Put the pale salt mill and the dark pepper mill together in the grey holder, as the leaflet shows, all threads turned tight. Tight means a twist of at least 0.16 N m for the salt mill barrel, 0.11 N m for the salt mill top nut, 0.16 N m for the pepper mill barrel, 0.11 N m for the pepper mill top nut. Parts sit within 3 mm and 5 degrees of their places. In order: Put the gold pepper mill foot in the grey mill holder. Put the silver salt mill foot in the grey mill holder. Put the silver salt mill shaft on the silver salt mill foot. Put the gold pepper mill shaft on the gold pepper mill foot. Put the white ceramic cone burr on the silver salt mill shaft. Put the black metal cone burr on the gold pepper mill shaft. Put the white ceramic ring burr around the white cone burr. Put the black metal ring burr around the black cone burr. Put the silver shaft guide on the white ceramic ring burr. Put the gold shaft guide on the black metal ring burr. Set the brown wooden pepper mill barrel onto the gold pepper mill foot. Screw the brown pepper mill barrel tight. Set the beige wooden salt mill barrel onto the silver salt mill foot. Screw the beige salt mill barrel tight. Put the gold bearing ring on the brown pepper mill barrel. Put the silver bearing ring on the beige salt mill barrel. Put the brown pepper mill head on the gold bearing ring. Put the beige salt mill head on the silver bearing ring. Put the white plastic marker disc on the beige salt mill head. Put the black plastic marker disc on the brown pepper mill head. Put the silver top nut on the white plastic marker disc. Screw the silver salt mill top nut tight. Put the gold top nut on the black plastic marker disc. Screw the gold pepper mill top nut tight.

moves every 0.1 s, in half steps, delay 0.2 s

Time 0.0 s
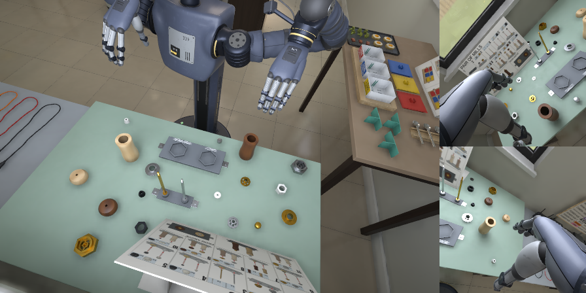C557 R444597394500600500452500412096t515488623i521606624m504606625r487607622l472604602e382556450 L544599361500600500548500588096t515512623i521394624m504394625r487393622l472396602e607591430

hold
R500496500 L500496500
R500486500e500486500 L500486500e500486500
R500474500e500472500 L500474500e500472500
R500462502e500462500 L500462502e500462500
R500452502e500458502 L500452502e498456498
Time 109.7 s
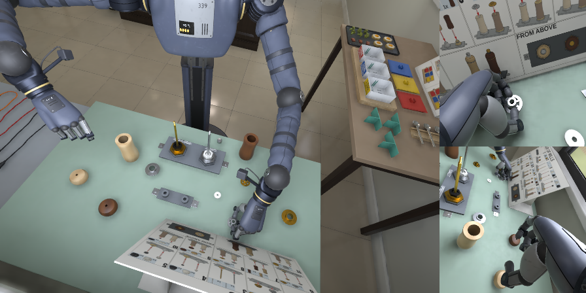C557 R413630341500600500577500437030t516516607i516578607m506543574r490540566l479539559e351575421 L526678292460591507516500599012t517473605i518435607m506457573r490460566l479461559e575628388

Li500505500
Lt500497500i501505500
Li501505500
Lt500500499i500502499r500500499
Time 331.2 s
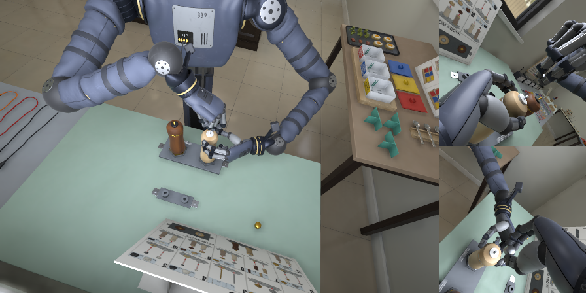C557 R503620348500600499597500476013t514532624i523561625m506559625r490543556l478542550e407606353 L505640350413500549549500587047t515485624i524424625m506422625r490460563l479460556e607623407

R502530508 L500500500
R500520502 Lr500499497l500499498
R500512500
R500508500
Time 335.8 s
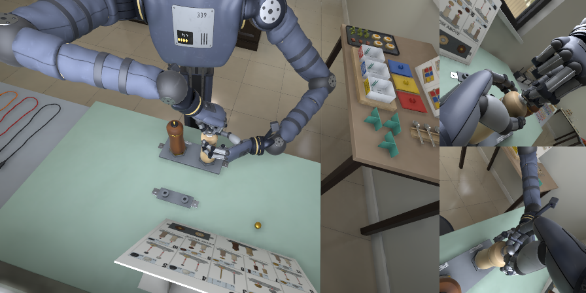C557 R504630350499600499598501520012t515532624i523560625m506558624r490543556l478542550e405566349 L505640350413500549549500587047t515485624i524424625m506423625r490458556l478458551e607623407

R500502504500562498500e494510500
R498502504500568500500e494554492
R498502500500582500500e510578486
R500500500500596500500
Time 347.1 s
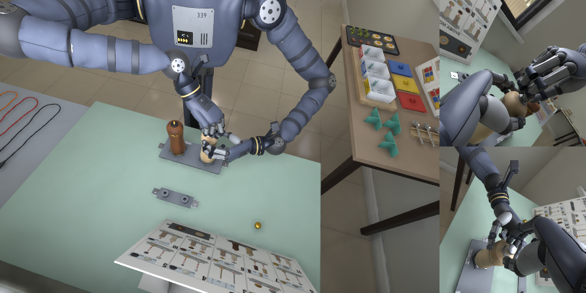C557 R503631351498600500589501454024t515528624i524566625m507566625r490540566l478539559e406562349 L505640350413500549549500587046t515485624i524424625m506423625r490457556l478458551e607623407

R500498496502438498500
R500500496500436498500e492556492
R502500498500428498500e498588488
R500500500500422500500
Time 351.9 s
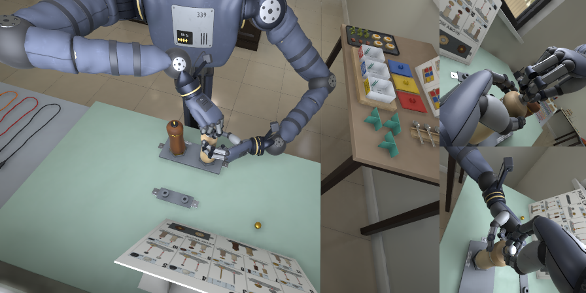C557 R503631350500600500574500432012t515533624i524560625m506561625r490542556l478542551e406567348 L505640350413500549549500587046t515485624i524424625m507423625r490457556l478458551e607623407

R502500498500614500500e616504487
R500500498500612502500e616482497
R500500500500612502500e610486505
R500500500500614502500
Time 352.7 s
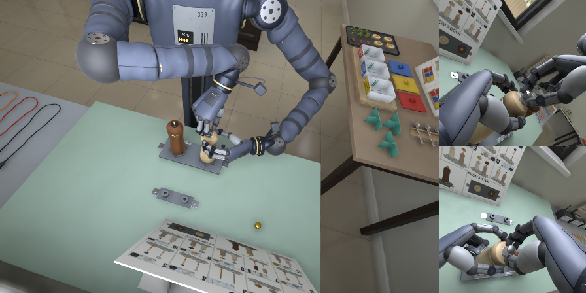C557 R504631350501600500429501430012t515533624i523559624m506560625r490542556l478542551e446571345 L505640350413500549549500587046t515485624i524424625m507423626r490457556l478458551e607623407

hold
hold
Rt501513496i499494498
R500500500500498500500t500505499i500498500m500497499
R500500500500496500500t500499500i500501500m500501500
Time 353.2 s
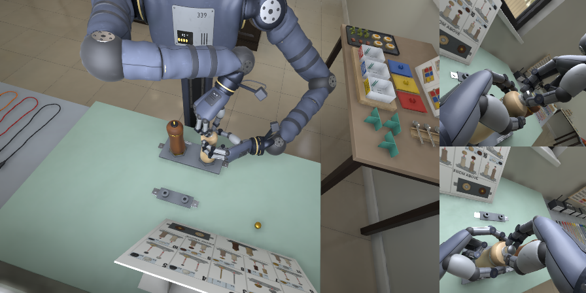C557 R504631350500600500424500435012t515533624i523559624m506560625r490542556l478542551e448570346 L505640350413500549549500587046t515485624i524424625m507423626r490457556l478458551e607623407

Rt500498500i500502500m500502500
Rt500498500i500503500m500503500
R500500500500490500500t500498500i500503500m500503500
R500500500500452500500
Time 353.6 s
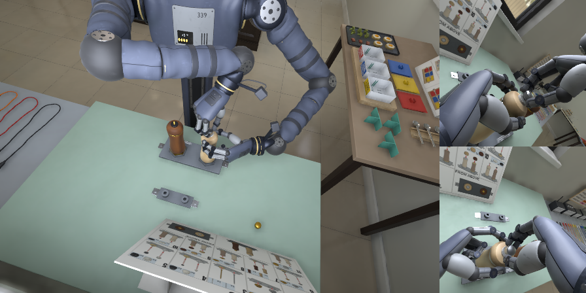C557 R504631350500600499425500433016t515530624i524561625m506562625r490542556l478542551e448569346 L505640350413500549549500587046t515485624i524424625m507423625r490457556l478458551e607623407

R500500500500412500500e446490491
R498498500500392500500e426476493
R498500502500388500500
R498500502500386500500
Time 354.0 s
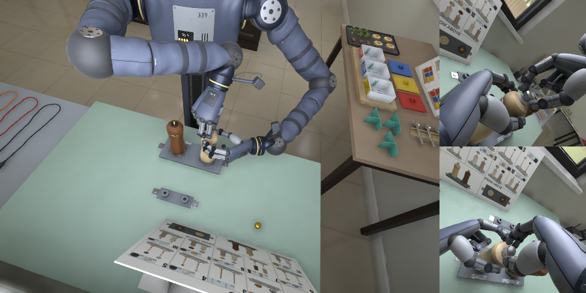C557 R504631350500600500461500408021t515529624i524563625m506564625r490542556l478542551e443568345 L505640350413500549549500587046t515485624i524424625m507423625r490457556l478458551e607623407

R500500500500386500500i500501500m500501500r500499502l500499501
R500498500500388500500i500502500r500497503l501498505
R498498500500390498500t500499500m500502500r500498506l500499504
R498500500502398498500m500501500l500499503e416488523
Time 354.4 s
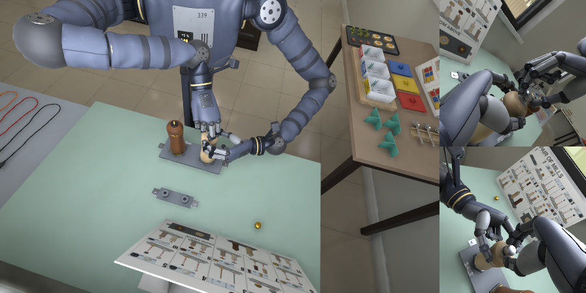C557 R504631350499600500541500409021t515528624i524564625m506565625r490542557l478541551e423563345 L505640350413500549549500587046t515485624i524424625m507423625r490457556l478458551e607623407

R500500500502410498500i500501500r500500503l500499504
R502498500502420498500r500500502l501499504
R502498498502428498500r500500502l501499504
R500498496500434498500r500500502
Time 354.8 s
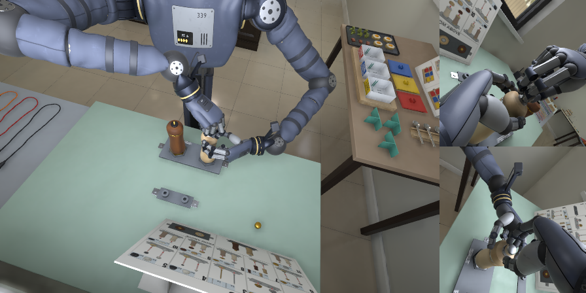C557 R504631351499600500591501459023t515528624i524565625m506566625r490540562l478539556e406561349 L505640350413500549549500587046t515485624i524424625m507423625r490457556l478458551e607623407

R500500496500438498500r500500502l500500501e496528496
R502500498500434498500r500500502e496574490
R500500500502426500500 Lt504468492
R498500500502418500500
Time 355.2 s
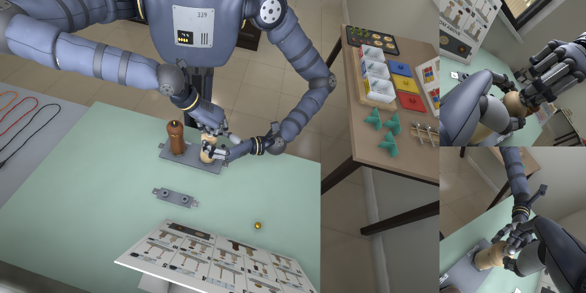C557 R504631350500600499600500506024t515528624i524566625m506566625r490540565l479539559e403561350 L505640350413500549549500587046t515485624i524424625m507423625r490457556l478458551e607623407

R502498500500406500500
R502500500500394500500
R502500500500388500500
R502502500500388500500e602510485
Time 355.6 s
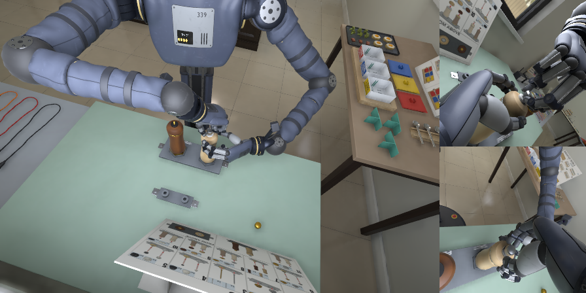C557 R504631350500600500576500564024t515528624i524566625m506566625r490540566l479539559e408576347 L505640350413500549549500587046t517485625i524424625m507423625r490457556l478458551e607623407

R502500500498388500500
R500500500498386500500e602488497 Lt501467492i498516497
R500500500498386502500
R500500500496386502500
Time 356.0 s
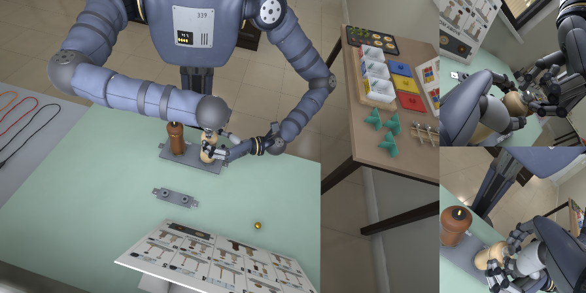C557 R504631350501600500505499600024t515528624i524566625m506566625r490540566l479539559e428580344 L505640350413500549549500587046t517485625i524424625m507423625r490457556l478458551e607623407

R500500498496388502500e574480511
R498500498496392502500e560464511
R498500498498428502500
R500500500498472502500
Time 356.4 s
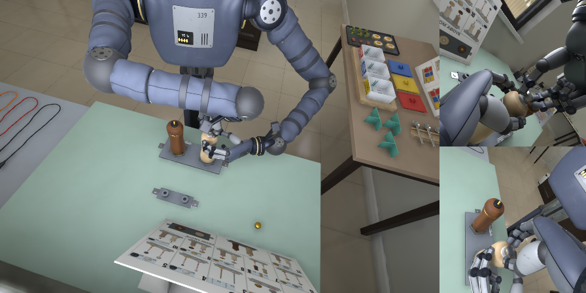C557 R504631350501600501430500571024t515528624i524566625m506566625r490540566l479539559e446578345 L505640350413500549549500587046t516485625i524424625m507423625r490457556l478458551e607623407

hold
hold
hold
Rt500503500i500499500m500497500
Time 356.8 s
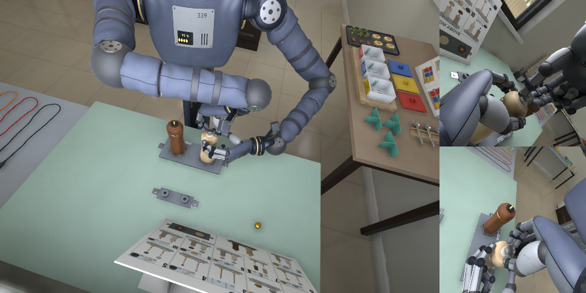C557 R504631350500600500416500554024t515528624i524566625m506566625r490540566l479539559e451574346 L505640350413500549549500587046t516485625i524424625m507423625r490457556l478458551e607623407

Rt500504500i500492500m500496500
R500500500500502500500t500504500m500496500
R498500500500504500500t500504500i500497500m500495500
Rt500499500i500501500m500495500
R500500500500510500500t500503499i499499500m500499500
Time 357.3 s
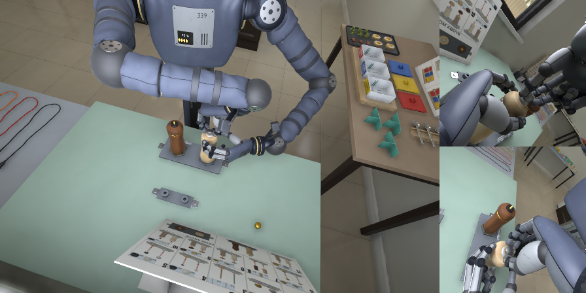C557 R504631350500600500416500554016t515530624i524561625m506563625r490540566l479539559e451574346 L505640350413500549549500587046t516485625i524424625m507423625r490457556l478458551e607623407

R500500500500548500500t501510497i499495499m500497498r500501498l500501498
R500502500500588500500t501512497r500500497l501500497e456512492
R498502498500608500500t501509498i500496499l501501497
R498500498500612500500t502509497m499496498r500500497l501501497e418508491
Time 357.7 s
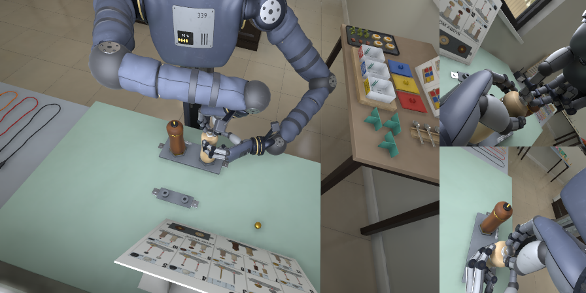C557 R504631350500600500426500567015t515531624i523560625m507561625r490540565l478539559e449576346 L505640350413500549549500587046t516485625i524424625m507423625r490457556l478458551e607623407

R498500500500612498500t503511497i499495498m499495498r500500497l501500498
R500500502500612498500t503512497i498494498m499494498l500500498e398504499
R500500502502614498500t504514496i498493497m500494497r500500497l500500498
R498500500502614498500t504516495i498492497m500494497l500500498e398492511
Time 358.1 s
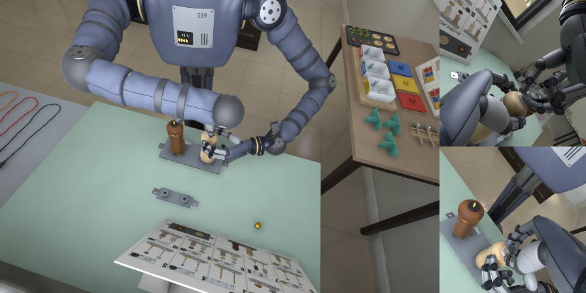C557 R504631350500600499496501600013t514533623i524560625m506561625r490540562l479540555e434578344 L505640350413500549549500587046t515485625i524424625m507423625r490457556l478458551e607623407

R498500500500614498500r500501497l500501498
R500500500500610498500l500501498
R500498502500596498500t503515495e442440519
R500500500500582498500r499501499
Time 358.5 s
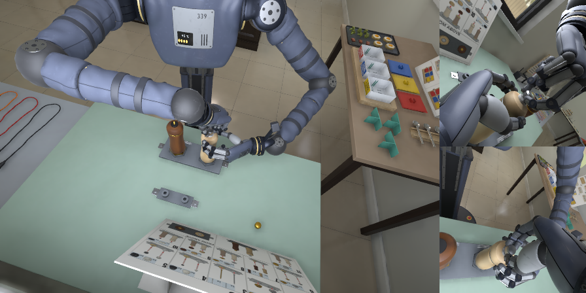C557 R504631350499600500572501570012t514533624i524560625m506560624r490540559l479540553e413576346 L505640350413500549549500587046t515485625i524424625m507423625r490457556l478458551e607624407

R502500500498574500500e484414516
R500500500500568500500t503512496m500495498r500501499l500501499
R500500502500562500500t502510497i499493498m500496499r500501499e504448510
R500500502500560500500t502509497i499494498m500497499e496502500
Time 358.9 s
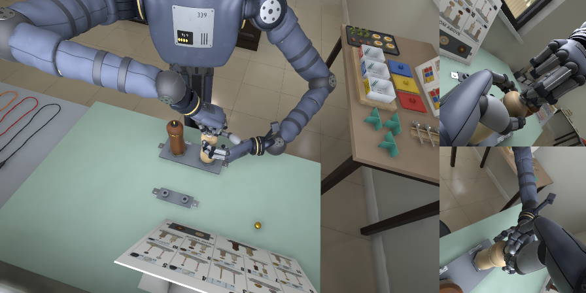C557 R504631350499600500599501513012t515533624i524560625m506560624r490541557l478541552e404562350 L505640349413500549549500587046t515485624i524424625m507423625r490457556l478458551e607623407

R500500502500566500500r500501499e492554490
R500502498500580500500t503511497i498493498m500496498e504584484
R500500498500594498500t503513496i498492498m500494498
R502500498500604500500t503515495i498491497
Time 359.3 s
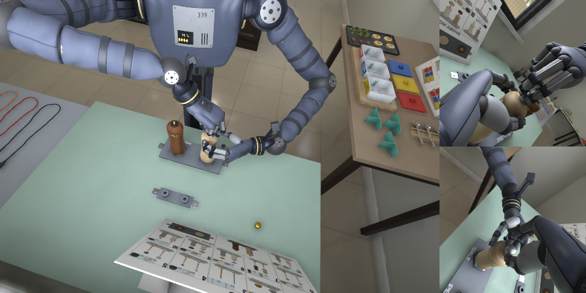C557 R504631351499600500595501468012t514533624i524560625m506561625r490542556l478542551e404560350 L505640350413500549549500587046t515485624i524424625m507423626r490457556l478458551e607623407

R502500498498610500500m500494498
R502500500498614502500e614510479
R500500500500614502500e620502487
R500500500500614502500e618478497
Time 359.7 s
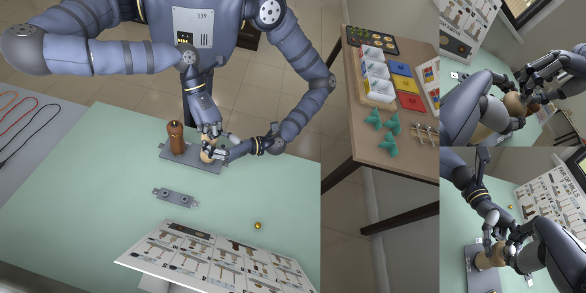C557 R504631350501600501549500413012t515533624i524559625m506560625r490543556l478542551e415570346 L505640350413500549549500587046t515485624i524424625m507423626r490457556l478458551e607624407

R500500500500614502500
R500500500500614504500e590518507
R498500500502608504500e576504511
R498500500502572504500e546488508
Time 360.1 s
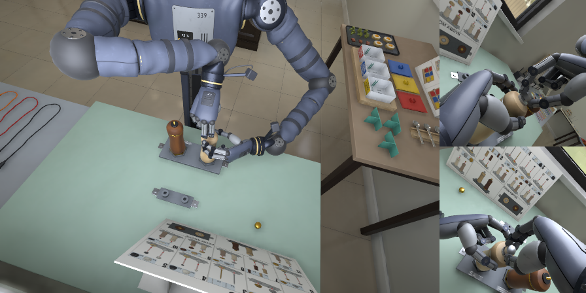C557 R504631350502600500478500402012t514533624i524559625m506560625r490543556l478542551e438569344 L505640349413500549549500587046t515485624i524424625m507423626r490457556l478458551e607623407

R498500500500530502500
hold
hold
Lm499518494
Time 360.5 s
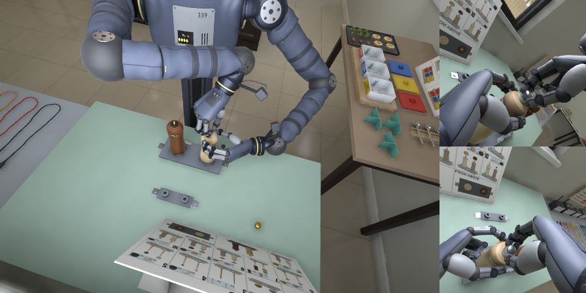C557 R504631350500600499425500434012t514533624i524559625m506560625r490543556l478542551e448570346 L505640350413500549549500587046t515485625i524424626m507423626r490457556l478458551e607623407

hold
Rt502508498i499496499m500497499
R500500500502498500500t501500500i500499500m500499500
Rt500498500i500502500m500502500
R500500500500498500500t500497500i500503500m500503500
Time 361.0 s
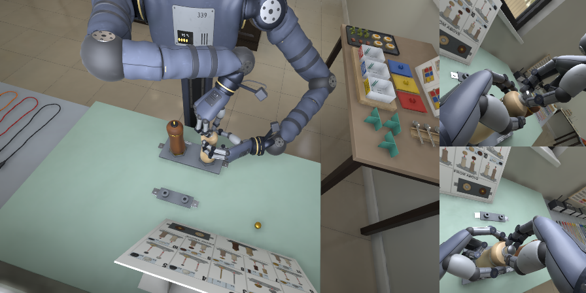C557 R504631350500600499424500435012t514533624i524559625m506560625r490543556l478542551e449570346 L505640350413500549549500587046t515485625i524424626m506423626r490457556l478458551e607623407

Rt500497500i500504500m500504500
R500500502500496500500
R500500502500472500500i500503500m500502500r500500501
R498500500500430500500t501500500m500502500r500497503l500499501e464486496
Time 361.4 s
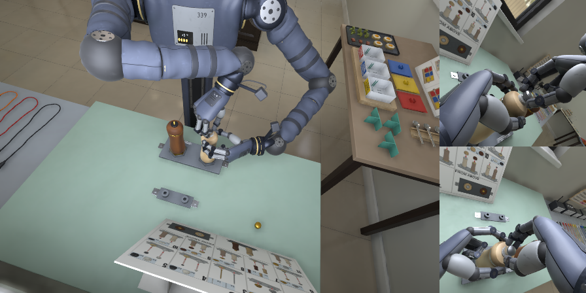C557 R504631350500600500425500434018t514529624i524562625m506563625r490543556l478542551e448569346 L505640350413500549549500587046t515485625i524424626m506423625r490457556l478458551e607623407

R498500500500400500500t501500500i500502500r500498506l501498505
R498500500500390500500t501499500r500499504l500498504
R498498500500388500500i500501500r500501505l501498506
R500498500500388500500m500501500r500500504
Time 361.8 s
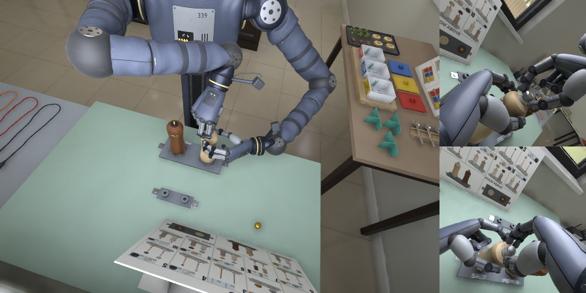C557 R504631350500600500461500408022t515528624i524565625m506565625r490540559l478541552e441567345 L505640350413500549549500587046t515485625i524424626m506423625r490457556l478458551e607623407

R500500500500388498500r500501503l501499504
R498500502500386498500r500500502l500500502
R498500502500394498500r500500502e406490523
R498500500502406498500
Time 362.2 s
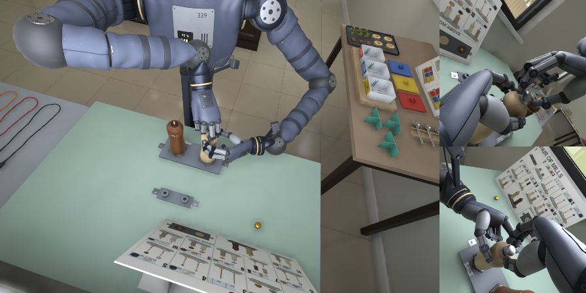C557 R504631350499600500541500409024t515527624i524566625m506566625r490541564l479539558e420564346 L505640350413500549549500587046t515485625i524424626m506423625r490457556l478458551e607623407

R500500498502414500500r500499501
R502498498502424498500
R502498496502432498500
R500498496502438498500
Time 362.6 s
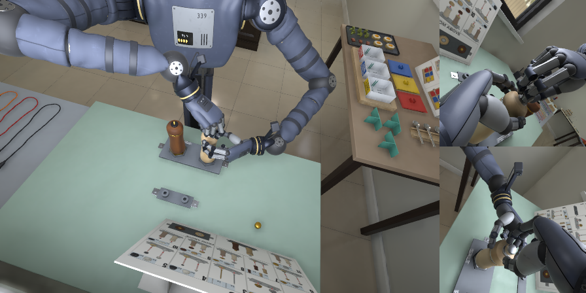C557 R503631351499600500591501459024t515527624i524566625m506566625r490541566l479539559e405560350 L505640350413500549549500587046t515485625i524424626m506423625r490457556l478458551e607624407

R502498498500436498500e496552492
R502500498500430500500e498586488
R500502500500422500500
R500500500500412500500
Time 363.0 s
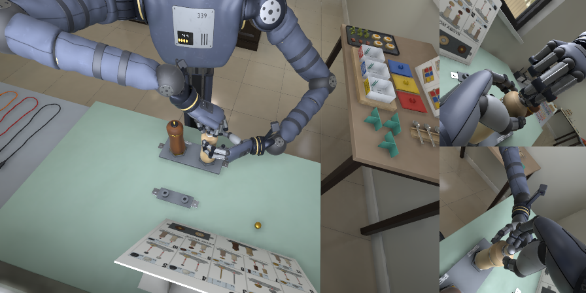C557 R504631350500600500600500506024t515527624i524566625m506567625r490540566l479539559e403563350 L505640350413500549549500587046t515485625i524424626m506423625r490457556l478458551e607623407

R502498500500400500500
R500502500500392500500e582532481
R500502500500388500500
R502500500500386500500e602502489
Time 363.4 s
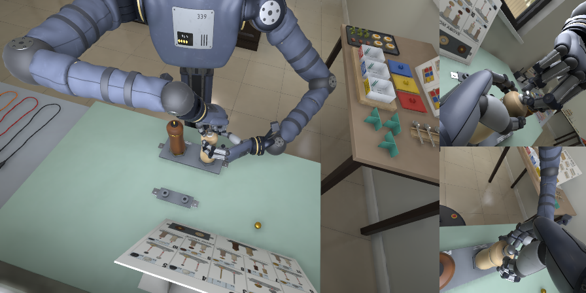C557 R504631350500600500576500564024t515527624i524566625m506567625r490540566l479539559e411578347 L505640350413500549549500587046t516485625i524424626m506423625r490457556l478458551e608624407

R502500502500386502500
R500502500498386502500e600488501
R500502500496386502500
R500500498496388502500e580480509
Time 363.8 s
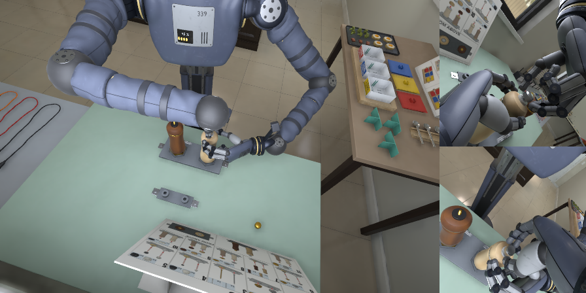C557 R504631350501600501504499600024t515527624i524566625m506567625r490540566l479539559e431580344 L505640350413500549549500587046t516485625i524424626m506423625r490457556l478458551e607623407

R500502498498388502500
R498500498498408502500e548474508
R498498500498450502500
hold
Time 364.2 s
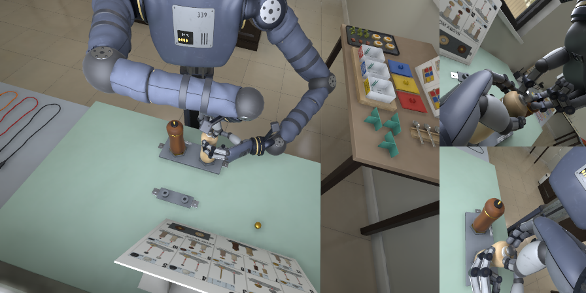C557 R504631350501600501429500571024t515527624i524566625m506567625r490540566l479539559e448577346 L505640350413500549549500587046t515485625i524424626m506423625r490457556l478458551e607623407

hold
hold
hold
Rt500502500i500498500m500497500
